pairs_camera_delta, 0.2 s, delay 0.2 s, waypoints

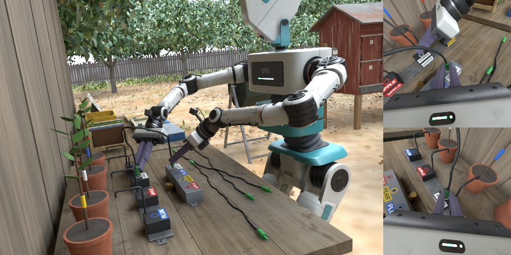R -200 148 1162, -24 80 -55, -92 -1 39, 13. L -69 123 1210, -65 61 46, 39 -25 89, 12. Base. Camera 1266, -9 -97 -23

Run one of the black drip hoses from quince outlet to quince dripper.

R: position x=+3 y=+21 z=+8 rotation rx=+1.7 ry=+0.1 rz=-1.2 grip=-13 | L: position x=+4 y=+21 z=+3 rotation rx=-0.7 ry=+0.2 rz=-1.9 grip=-12 | base forward=-1 left=+0 turn_left=+0.0
